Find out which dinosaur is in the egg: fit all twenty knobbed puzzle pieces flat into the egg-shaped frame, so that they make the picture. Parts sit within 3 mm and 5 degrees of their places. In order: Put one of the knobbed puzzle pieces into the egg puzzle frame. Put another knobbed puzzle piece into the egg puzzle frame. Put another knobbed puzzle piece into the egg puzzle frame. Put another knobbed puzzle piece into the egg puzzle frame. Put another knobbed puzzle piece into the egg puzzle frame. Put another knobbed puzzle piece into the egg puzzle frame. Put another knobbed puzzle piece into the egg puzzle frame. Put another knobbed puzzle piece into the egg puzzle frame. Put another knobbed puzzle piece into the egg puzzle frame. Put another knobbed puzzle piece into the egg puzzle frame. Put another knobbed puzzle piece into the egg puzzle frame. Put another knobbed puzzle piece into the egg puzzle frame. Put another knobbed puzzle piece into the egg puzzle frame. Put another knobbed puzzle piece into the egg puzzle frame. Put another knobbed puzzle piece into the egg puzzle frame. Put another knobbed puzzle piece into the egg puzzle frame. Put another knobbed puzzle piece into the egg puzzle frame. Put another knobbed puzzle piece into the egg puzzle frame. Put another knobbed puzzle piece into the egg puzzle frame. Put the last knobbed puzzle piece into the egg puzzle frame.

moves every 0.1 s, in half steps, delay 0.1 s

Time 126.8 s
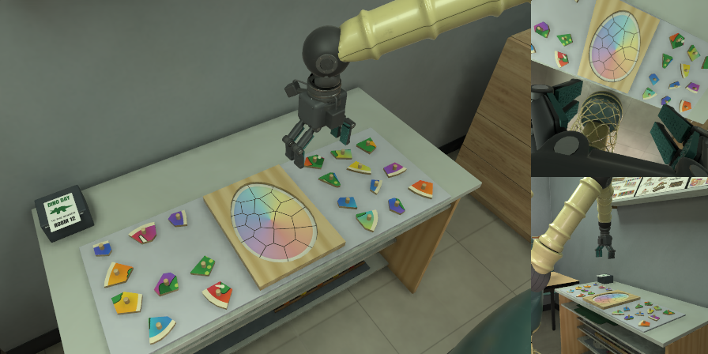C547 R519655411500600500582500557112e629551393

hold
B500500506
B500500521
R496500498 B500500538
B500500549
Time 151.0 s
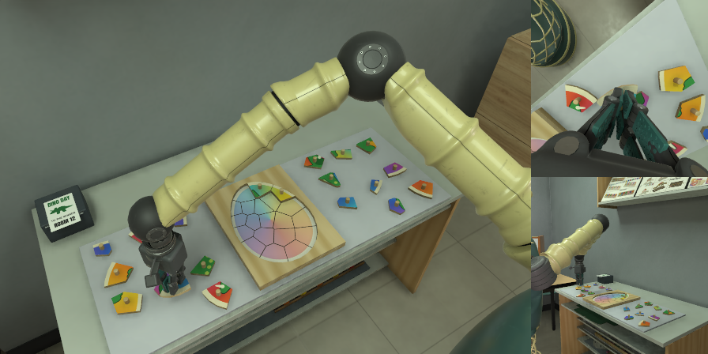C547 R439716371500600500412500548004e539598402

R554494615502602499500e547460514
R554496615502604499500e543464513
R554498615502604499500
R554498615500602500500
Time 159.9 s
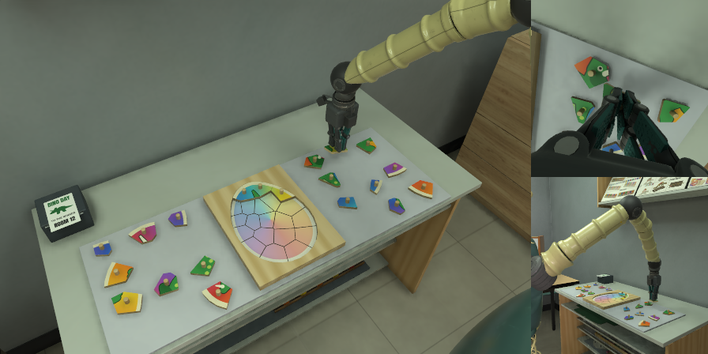C547 R543718487500600500580500561006e617583431

R407486419500402500500e480512507
R409494418500400500500e474518510
R407498419498400501500e467522511
R407500419498400501500e460526512
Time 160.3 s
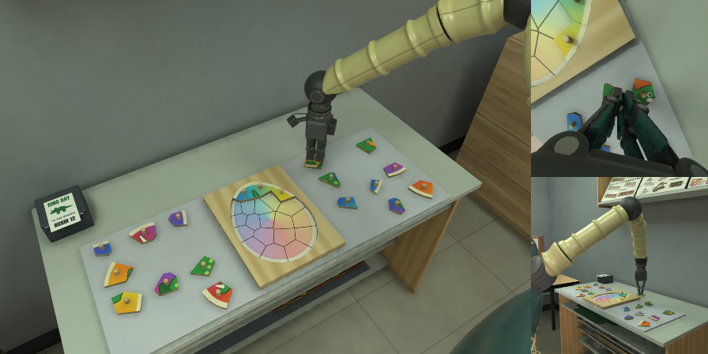C547 R524715469500600501519499598005e613585432

R407502419500400500500e454528511
R409504421500404500500e448530511
R418512428498414501500
R434520441498428501500
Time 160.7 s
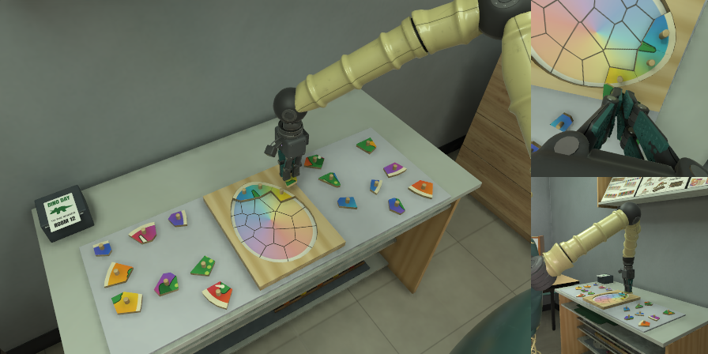C547 R504715452501600501447500585005e602590433

R457522460498450501500
R473520476498470501500
R488518489498488501500
R497518497
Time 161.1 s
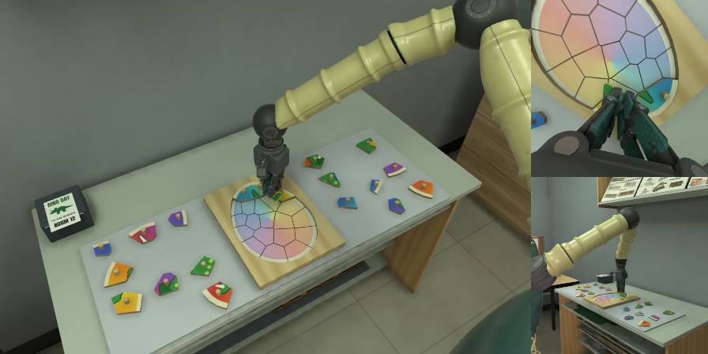C547 R494720442500600500418500557005e594595434

R500512500
R500506500
R500502500
hold
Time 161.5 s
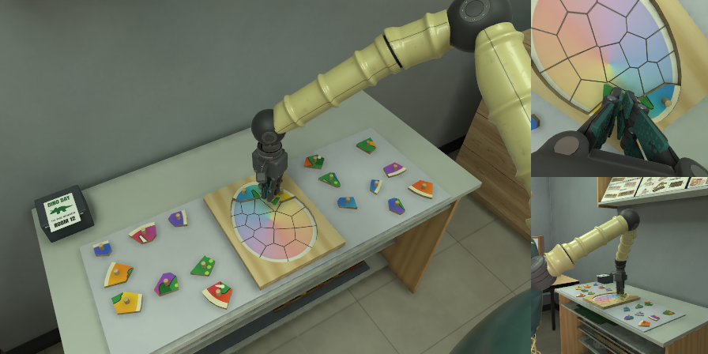C547 R493723442500600500417500556005e592597435

R503500500
hold
hold
hold
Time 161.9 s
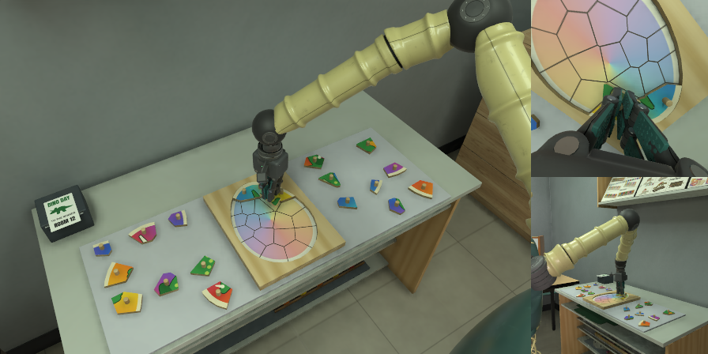C547 R494723442500600500417500556005e592597435

R500508500
R500514500
R499518498e495514507
R497518500
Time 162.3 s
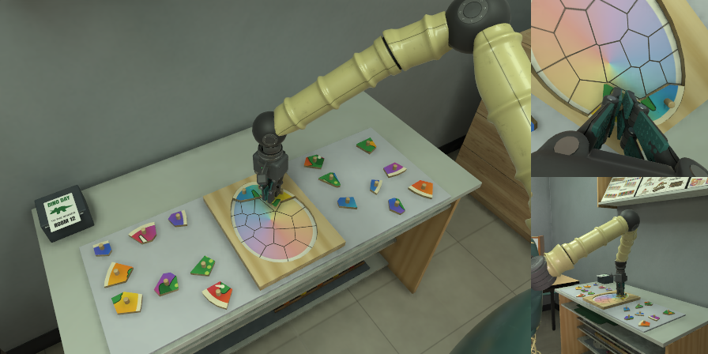C547 R494725442500600500417500557005e592597435

R500516503
R502510506
R501504504
R498500501
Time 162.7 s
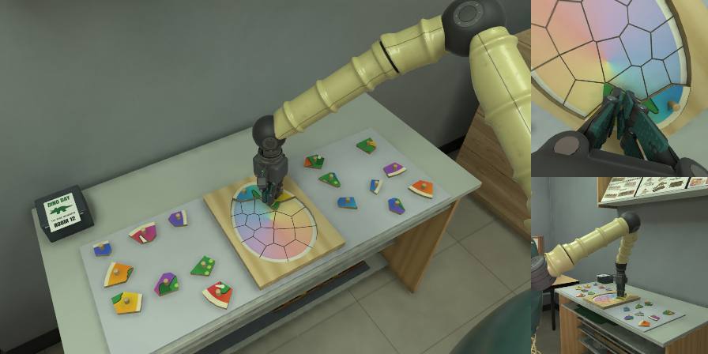C547 R494728443500600500417500556005e591600436

hold
hold
R500500500500500500509
hold
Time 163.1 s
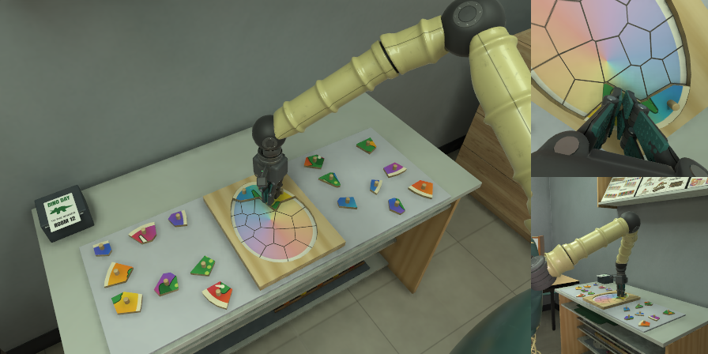C547 R493728443500600500418500557005e591600436

hold
hold
R499496498
R499480498
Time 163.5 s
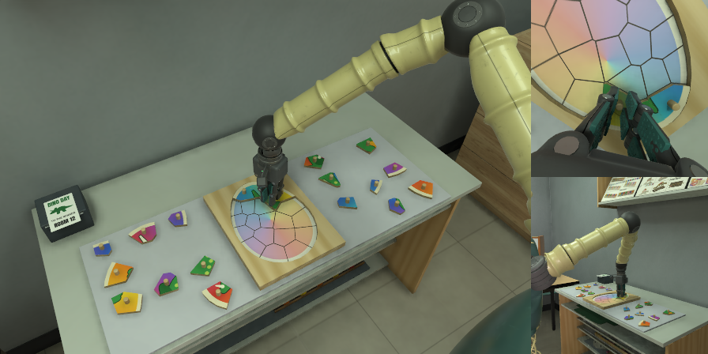C547 R493728443500600500418500557015e591600436

R500464497
R493460492
R480468480500500500509
R458478465e470490484
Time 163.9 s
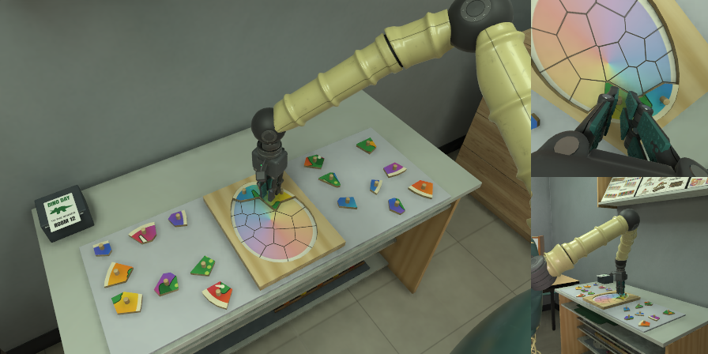C547 R492721442500600500418500557015e592597435

R444486451e450494480
R426492434502502499500e431496473
R413494425
R407496419
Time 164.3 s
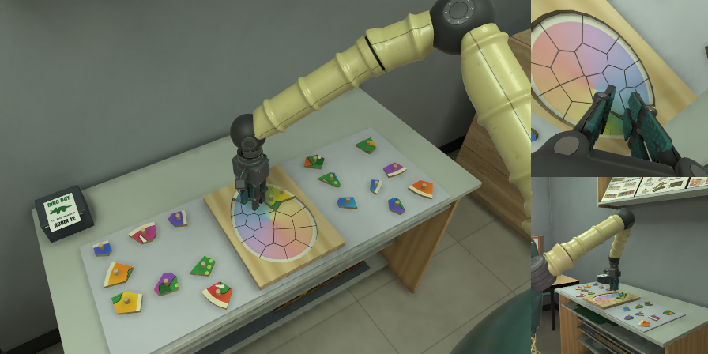C547 R479718430500600500418500557024e582595430

R407496419e416506459
R409496418498502501500e419510459
R407496419e418512455
R407498419e417514451
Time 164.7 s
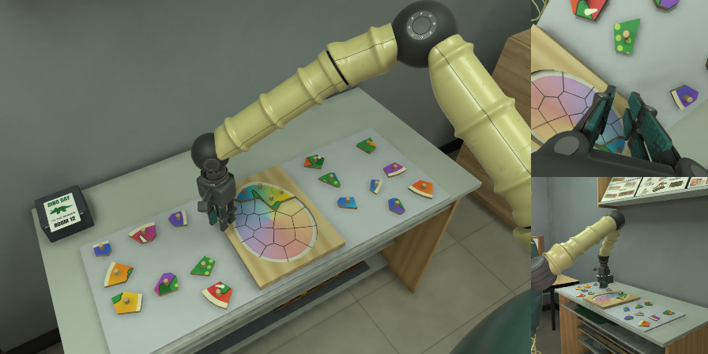C547 R459717412501600500419501558024e563596421

R407498419501502502500e420516448
R409500421e421520447
R407502419e421526444
R407502419e424528441
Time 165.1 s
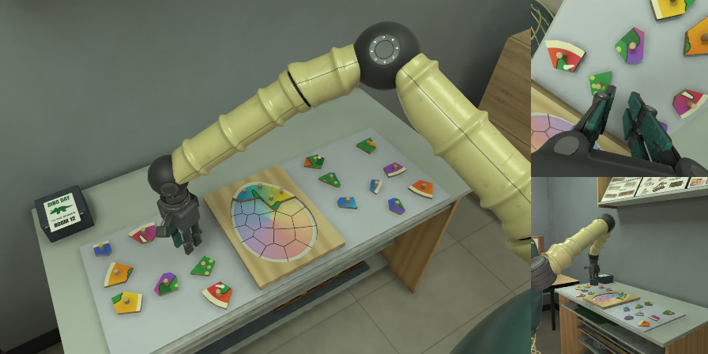C547 R439717394501600500419501559024e545600409

R409504418e425534439
R409512421500502503500e425540436
R411522421e425548433
R421524431e434548438
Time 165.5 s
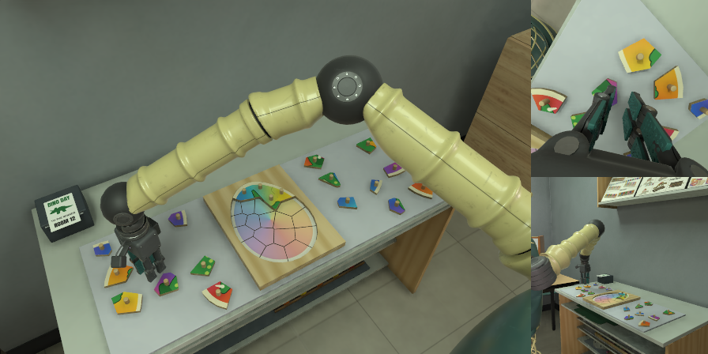C547 R419719376501600500420501560024e528608395

R436522442e447546448
R456522462
R473522478
R488514492
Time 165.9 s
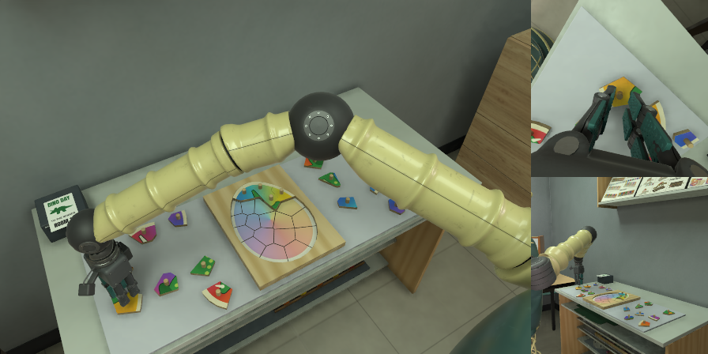C547 R407724365500600500420500560024e516618384

R497504497
hold
hold
hold
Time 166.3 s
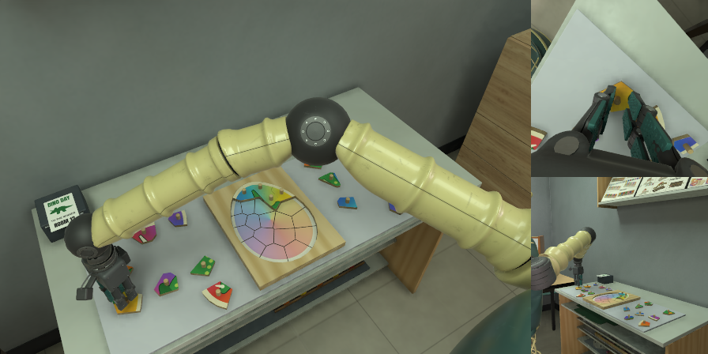C547 R406725364500600500420500560024e515619382

R501500502500502500500
R504504502
R506514500
R507522499500500500496
R504522499
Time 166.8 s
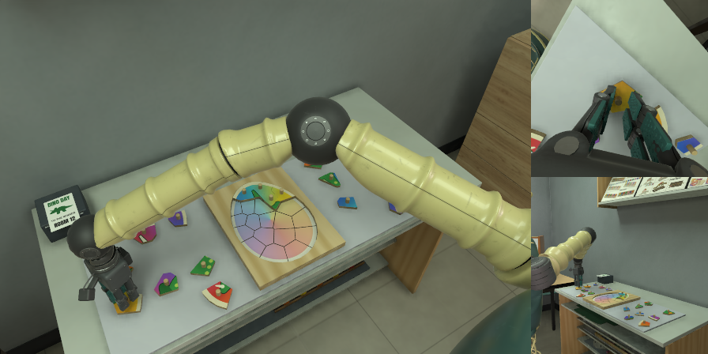C547 R407727364500600500420500560024e515619383

R500516500
R499510498
R500506500500500500487
hold
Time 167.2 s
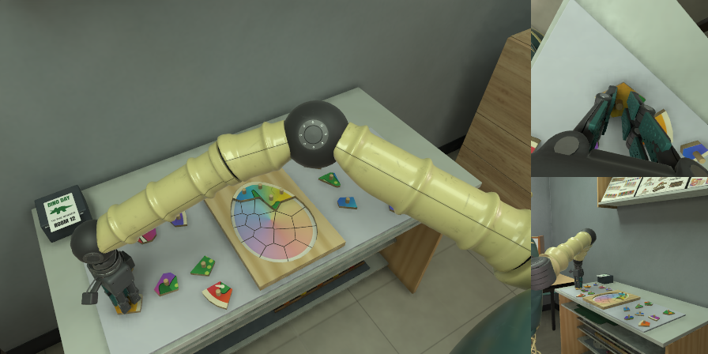C547 R407731364500600500420500560017e514621383

hold
hold
R500488497
R500468497
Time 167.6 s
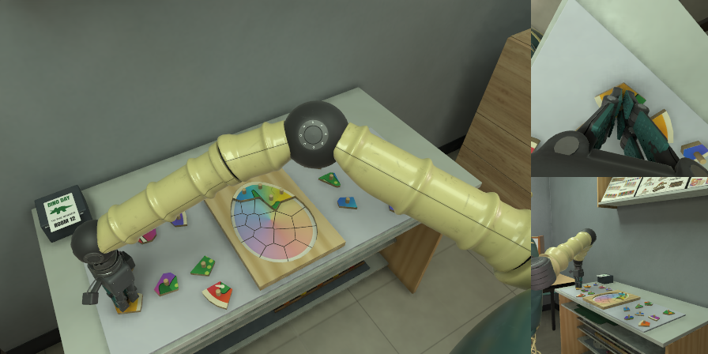C547 R407731364500600500420500560006e514621383

R505454503500498500500
R515452511e520468514
R534458523500494500500e532462530
R556466539500490500500e545456545
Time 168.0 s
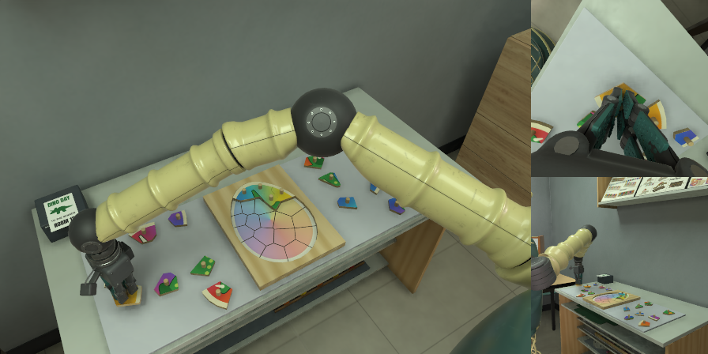C547 R409722366500600500419500559006e517616384

R576472553500488500500e560452559
R594480564499484498500e575452570
R603486572499482498500e582456575
R606490575500482497500e586462573
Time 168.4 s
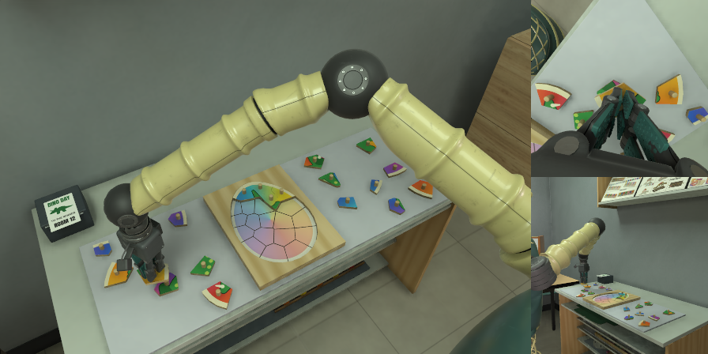C547 R426716378499600500413499550006e530605396

R607494576500482497500e589470571
R609496575499484498500e594472567
R609498575499484498500e597478564
R606498575500482497500e595482560
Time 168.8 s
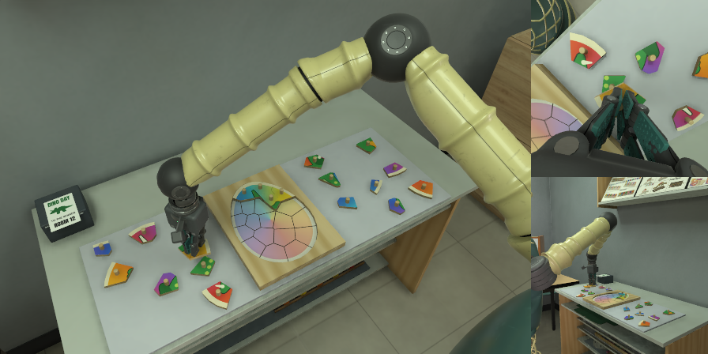C547 R449715394499600500408499539006e550597412

R606500575500482497500e597488556
R606500575499482498500e600490553
R607502573499482498500e603496550
R606500575502482499500e605500546
